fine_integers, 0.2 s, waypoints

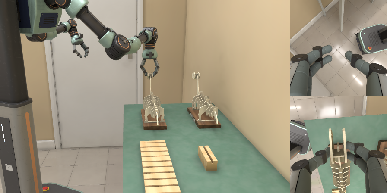R 485 -474 214, -1 -2 -100, 45 -89 1, 24, tips 0 -21 145, 12 20 147, -12 20 146. L 609 92 267, -11 -48 -87, -94 33 -6, 25, tips 0 22 145, 12 -21 146, -12 -21 146. Base. Camera -954 -1071 568, 87 38 -30, 40 -92 1
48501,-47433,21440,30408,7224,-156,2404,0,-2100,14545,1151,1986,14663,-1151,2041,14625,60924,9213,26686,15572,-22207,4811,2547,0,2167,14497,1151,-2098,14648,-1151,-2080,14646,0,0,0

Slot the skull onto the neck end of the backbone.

48479,-47366,20994,30397,7198,-169,911,0,-546,14010,1152,713,14214,-1151,850,14232,60935,9220,26670,15564,-22200,4821,2567,0,2222,14495,1151,-2109,14643,-1151,-2091,14640,-3,-25,0
